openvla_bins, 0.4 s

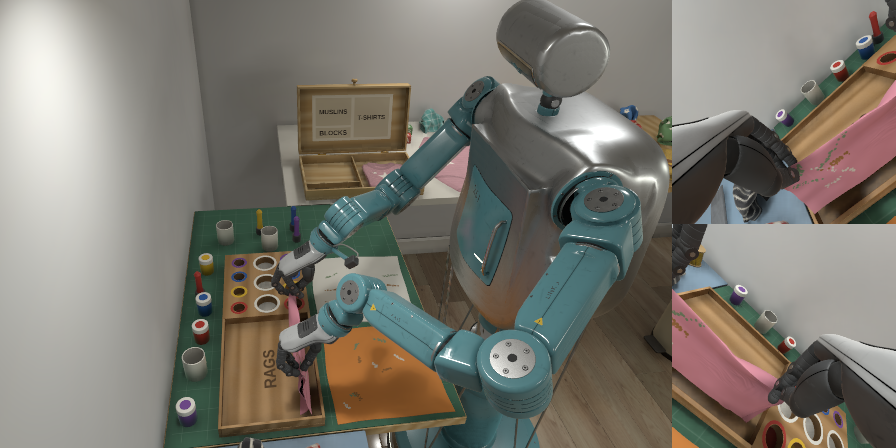R -89 158 1137, -5 81 59, -99 6 -15, 0, tips 11 53 117, 20 37 120, 4 65 123. L -70 274 973, -5 81 59, 99 -5 15, 0, tips 15 -39 124, 21 -54 125, 4 -54 125. Base. Camera 1696, 4 -81 -59

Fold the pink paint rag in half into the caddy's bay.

113 143 136 128 128 127 0 128 128 128 128 128 128 128 128 128 113 143 136 128 128 127 0 128 128 128 128 128 128 128 128 128 128 128 128
